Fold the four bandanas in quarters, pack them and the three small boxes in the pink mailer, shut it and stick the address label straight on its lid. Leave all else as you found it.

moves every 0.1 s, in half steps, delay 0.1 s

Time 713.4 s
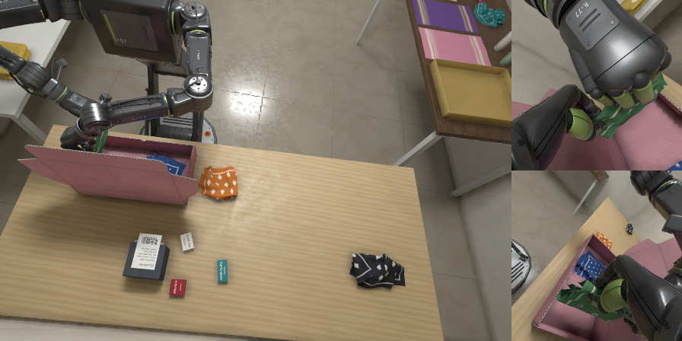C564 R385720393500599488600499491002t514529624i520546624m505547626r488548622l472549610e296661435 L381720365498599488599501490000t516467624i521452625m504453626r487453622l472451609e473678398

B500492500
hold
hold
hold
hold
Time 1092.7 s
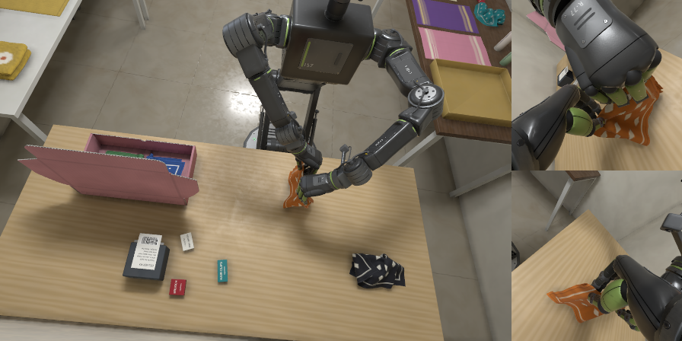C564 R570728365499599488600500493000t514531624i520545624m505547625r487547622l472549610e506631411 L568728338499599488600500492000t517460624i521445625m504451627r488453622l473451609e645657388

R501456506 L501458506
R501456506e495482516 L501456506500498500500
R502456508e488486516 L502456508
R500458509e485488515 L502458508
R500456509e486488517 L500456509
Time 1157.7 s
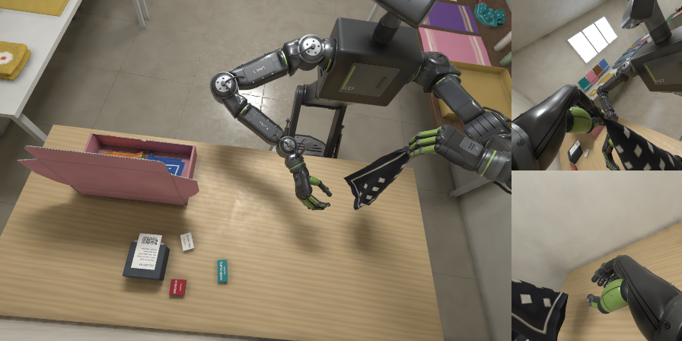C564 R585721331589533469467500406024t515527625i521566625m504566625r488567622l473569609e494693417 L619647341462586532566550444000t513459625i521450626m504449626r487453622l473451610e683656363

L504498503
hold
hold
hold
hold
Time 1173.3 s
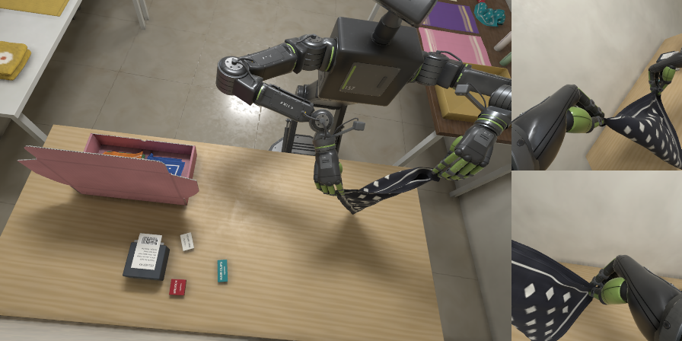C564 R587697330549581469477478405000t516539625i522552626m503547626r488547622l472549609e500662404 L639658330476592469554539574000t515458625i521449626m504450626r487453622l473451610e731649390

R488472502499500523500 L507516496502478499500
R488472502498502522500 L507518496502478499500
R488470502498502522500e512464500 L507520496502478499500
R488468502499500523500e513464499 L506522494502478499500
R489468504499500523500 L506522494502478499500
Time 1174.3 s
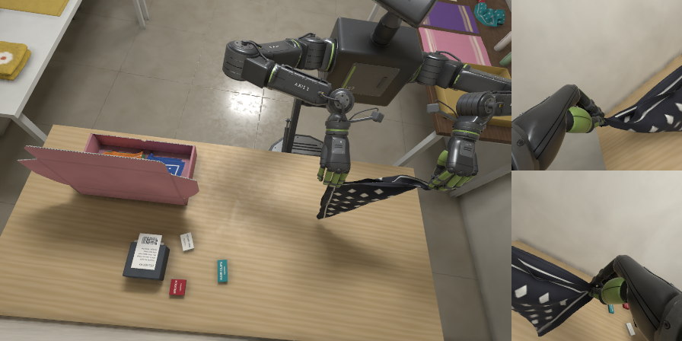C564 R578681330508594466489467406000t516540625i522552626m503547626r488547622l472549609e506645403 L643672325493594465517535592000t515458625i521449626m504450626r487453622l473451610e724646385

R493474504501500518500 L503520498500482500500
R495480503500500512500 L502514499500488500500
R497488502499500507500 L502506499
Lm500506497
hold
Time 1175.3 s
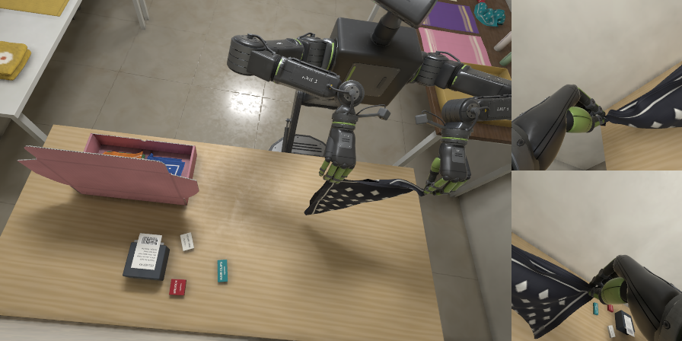C564 R576676331497594466493466406000t516540625i522552626m503547626r488547622l472549609e508642403 L644676324497594466506535594000t517457625i525448626m504453625r487453622l473451610e721646383

Li494514495
hold
hold
hold
hold
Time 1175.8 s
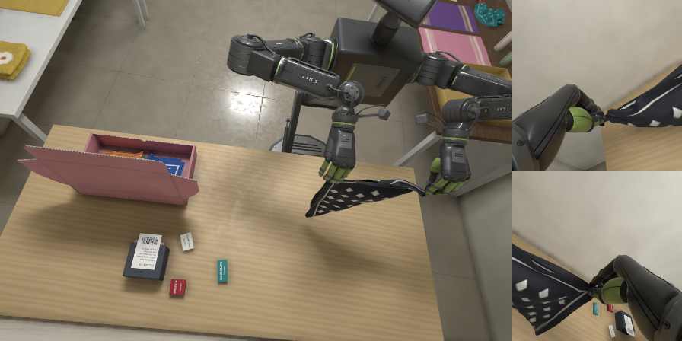C564 R576676330497594466493466406000t516540625i522552626m503547626r488547622l472549609e508642403 L644676324497594466507535594000t516456625i520446627m504453624r487453622l473451610e721646383

hold
R499498503
Rt501518493i498487495m501496497
R497498504t500514495i499489496m501496498
R495498503t500512496i499490497m501497498
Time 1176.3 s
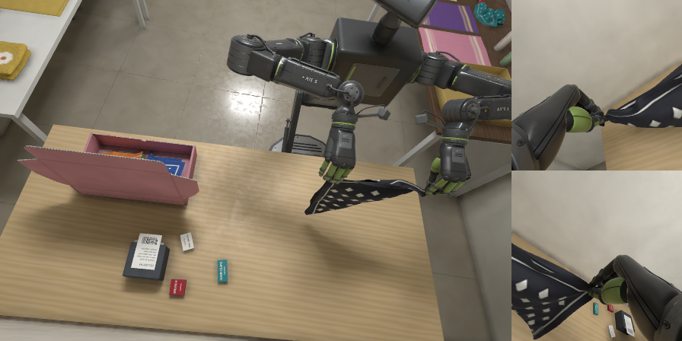C564 R576676330497594466493466406000t516540625i521552626m504547626r488547622l472549609e508642403 L644676324497594466507535594000t516456625i520446627m504453624r487453622l473451610e721646383

R495498503t500511497i499491497
R495498503t499510497i498492497m500497498
Rt499509497m500498499
Ri499493498
Rt499509497
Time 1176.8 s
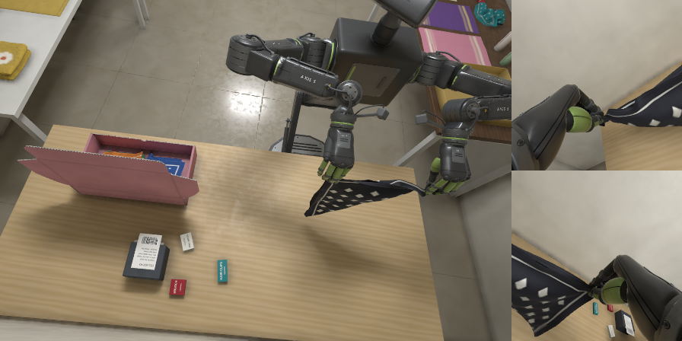C564 R575677331497594466493466406000t516538626i522551626m504547626r488547622l472549609e508643403 L644676324497594466507535594000t516456625i520446627m504453624r487453622l473451610e721646383

Rt499508497i499494498
Rt499508498
hold
Rt499508498i499494498
hold
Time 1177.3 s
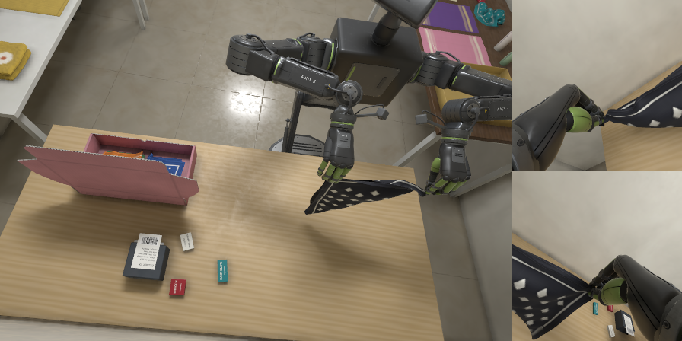C564 R575677331497594466493466406000t516538626i522551626m504547626r488547622l472549609e508643403 L644676324497594466507535594000t516456625i520446627m504453624r487453622l473451610e721646383

hold
hold
hold
R497498504
R495498503t499507498
Ri499495498
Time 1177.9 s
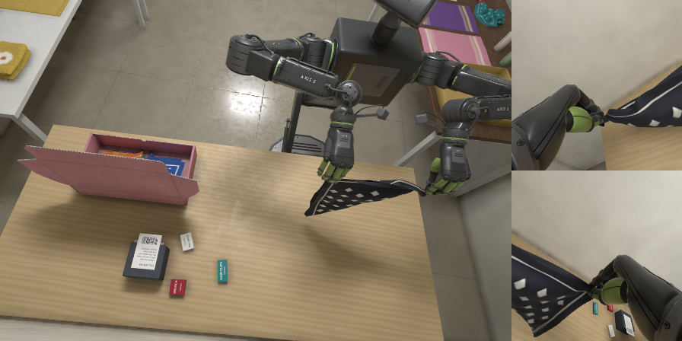C564 R575677331497594466493466406000t516538626i522551626m504547626r488547622l472549609e507643404 L644676324497594466507535594000t516456625i520446627m504453624r487453622l473451610e721646383

Rt499506498m500499499
hold
hold
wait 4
R497498502
R495498503
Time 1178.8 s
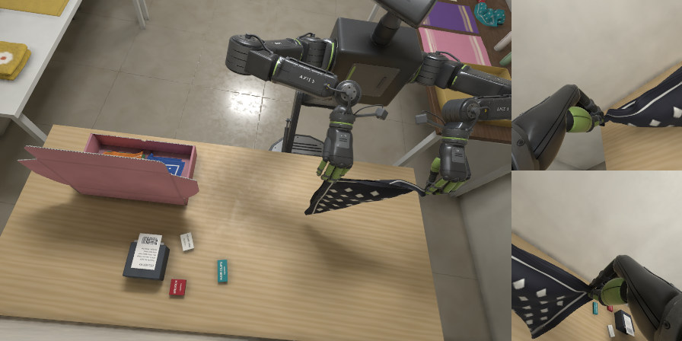C564 R574677331497594466493466406000t516537626i521549625m504547625r488547622l472549609e507643404 L644676324497594466507535594000t516456625i520446627m504453624r487453622l473451610e721646383

R495498503
hold
hold
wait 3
R495498503
hold
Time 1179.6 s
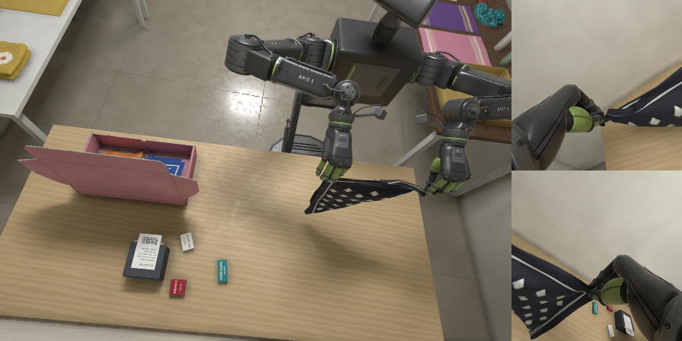C564 R574677331497594466493466406000t516537626i521549625m504547625r488547622l472549609e507643404 L644676324497594466507535594000t516456625i520446627m504453624r487453622l473451610e721646383

R495498503
R495498503
R495498503
hold
hold
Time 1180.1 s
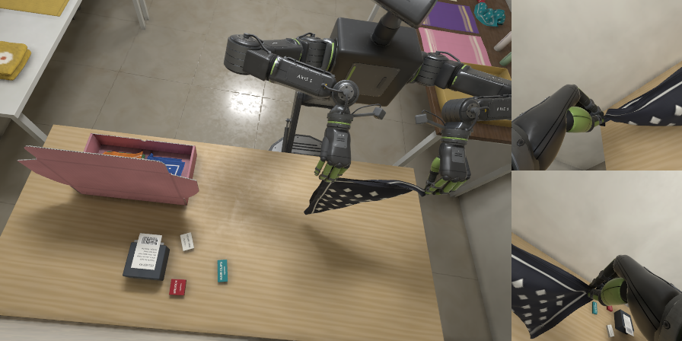C564 R573677331497594466493466406000t516537626i521549625m504547625r488547622l472549609e506643405 L643676324496594466507535594000t516456625i520446627m504453624r487453622l473451610e721646383

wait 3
L492498502
L483500503
L486500503i500516494
hold
hold
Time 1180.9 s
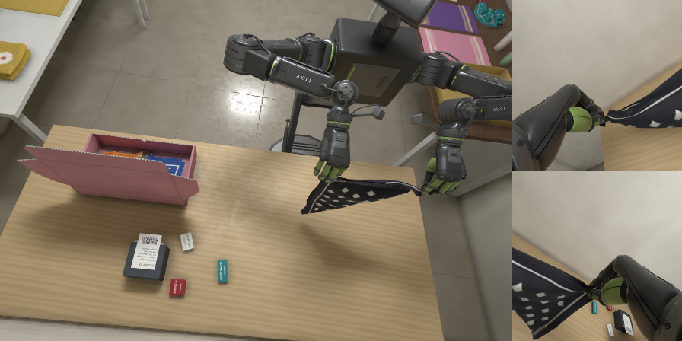C564 R572677331497594466493466406000t516537626i521549625m504547625r488547622l472549609e506644405 L641677324497594466507534594000t518456625i522446627m504453624r487453622l473451610e719645381

hold
hold
hold
R499504503499500498500e497498504 L495488503497504499500
R497512504499500494500t499504498i500501500m500503500r499504500l499504501 L487476505496512500500
R497520502501500486500t499497499i500510501m500511500r499512500l499510501 L485468506497518502500
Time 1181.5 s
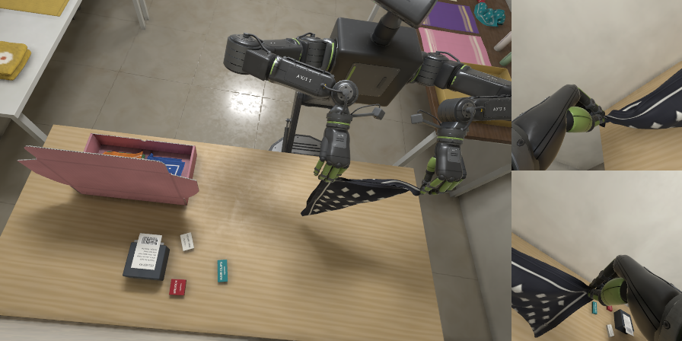C564 R572678331498594466493466406000t516537626i521549625m504547625r488547622l472549609e505644406 L640675324496593465509536593000t518456625i523446627m504453624r487453622l473451610e719645382

R495530503502500478500t499492499i500516501m500520502r500516500l499516501 L487462505497522502500
R495532503502500474500t500491499i500516499m500515500r501511500l501514500 L487460505497524502500
R497534502501498472500i500510499r501509500 L489460504497524502500
R497534504501498472500m500502499r500505500l501505499 L491460505497524502500e514498513
R496534505502500474500t500499500 L494462506497524502500e515498515
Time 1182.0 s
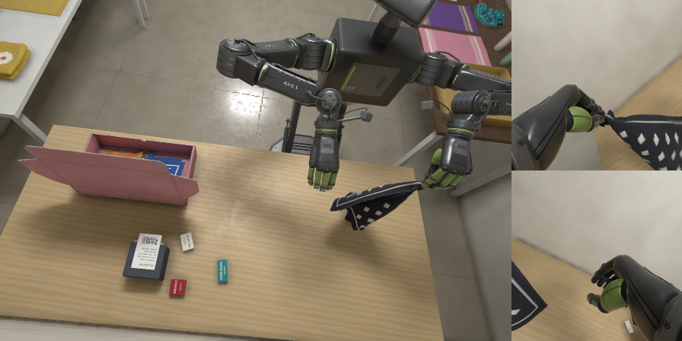C564 R572685331516593467487469406022t515528624i521565625m504565625r488563622l472566610e500652408 L636666325488592463526538589000t517456625i523446627m504453624r487453622l473451610e722645384

R497534504502500474500 L495462507497526502500
R497534502500500475500 L495462507497526502500
R497534502502500474500 L495464507497524502500
R497534502502500474500 L495466507497524502500
R497532502502500474500 L494466506495524503500
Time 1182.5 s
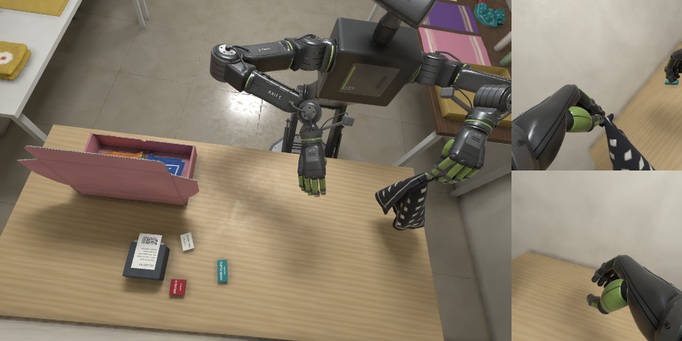C564 R572696331541586469479476405024t515527624i521566625m504566625r487567622l472569609e493664415 L634655326478591464547542577000t517456625i523446627m504453624r487453622l473451610e725645387

R497530504501498472500 L492464507496524505500
R499530503502498474500e487522521 L493466508497524504500
R501530502503496476500e493518513 L491466509497526504500
R504528500503496476500e494520510 L491466509497526504500
R508528498503496476500e497524504 L491468509497526504500
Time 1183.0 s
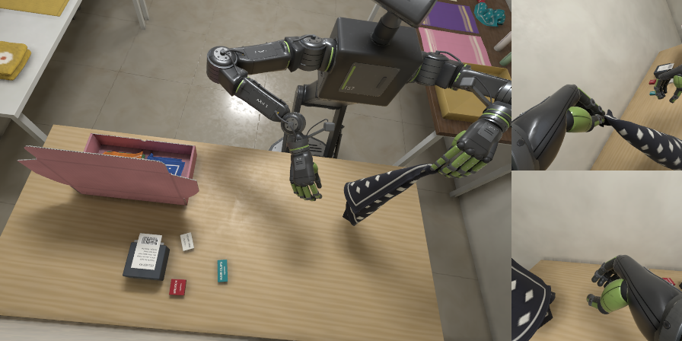C564 R572703331560575471476482405024t515527624i521566625m504566625r487567622l472569609e491669419 L631647328468589467561546564000t517456625i523447627m504453624r487453622l473451610e726646386

R513528499502496474500e498522501 L492468511498526505500
R517526497502496474500 L493466513497526506500
R520526496503496476500 L492470514497526506500
R523526496501496477500 L491470512497526504500
R525526495502496474500 L491470512497526504500
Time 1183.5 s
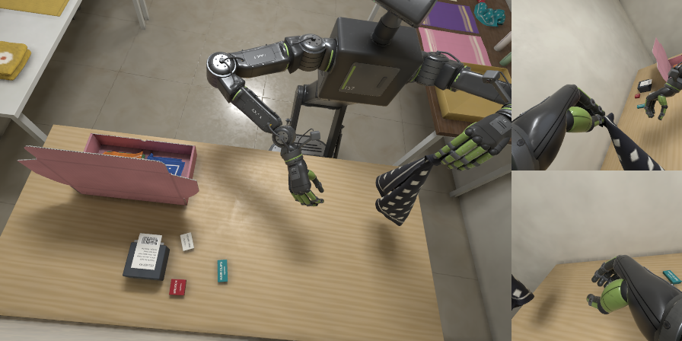C564 R577711330579557476476491403024t515527624i521566625m504566625r487567622l472569609e491677418 L628638331456586475574551544000t516456625i523447627m504453625r487453622l473451610e722649382

R527526494502496474500 L492470514498526505500
R528524496503496476500 L493470516498526505500
R528522496503496477500 L491472517497526504500
R523518496501496481500 L493478513497520504500e482498487
R517512497499498487500 L496484509499514503500
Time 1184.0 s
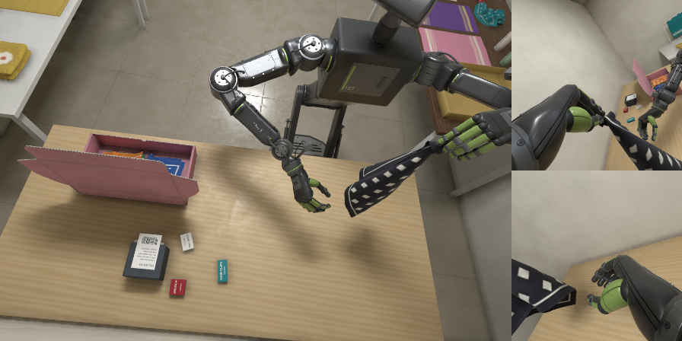C564 R585717328591537481479499402024t515527624i521566625m504566625r487567622l472569609e494690415 L625630335448584485581554524000t516456625i523447626m504453625r487453622l473451610e717650378

R507504501501500493500
L500496504
L502498503498500501500
hold
L502498503500500500500
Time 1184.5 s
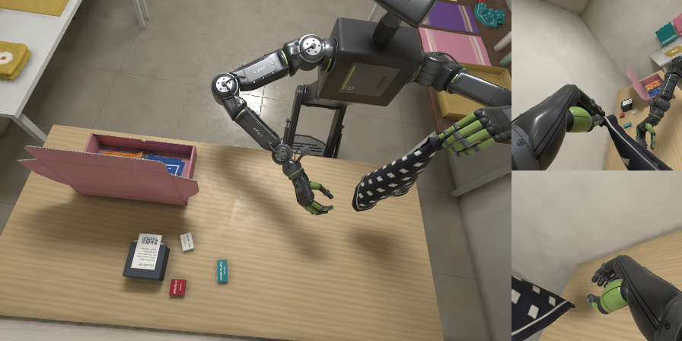C564 R586718328593533481480500402024t515527624i521566625m504566625r487567622l472569609e494692415 L624629335446583487581555520000t516456625i523447626m504452625r487453622l473451610e716650377

hold
L501498502
hold
hold
hold
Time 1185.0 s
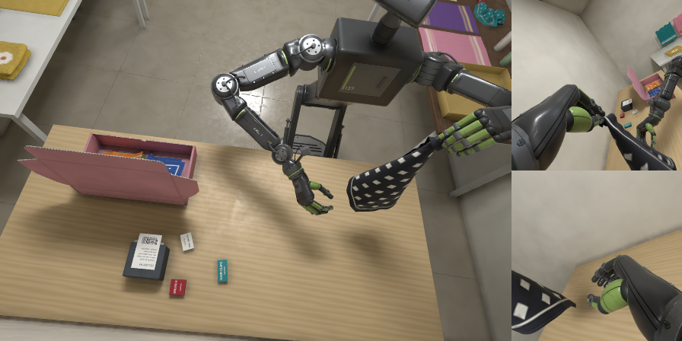C564 R586718328593533481480500402024t515527624i521566625m504566625r487567622l472569609e494692415 L624629335447584487581555520000t516456625i523447626m504452625r487453622l473451610e716650377

hold
hold
hold
hold
hold
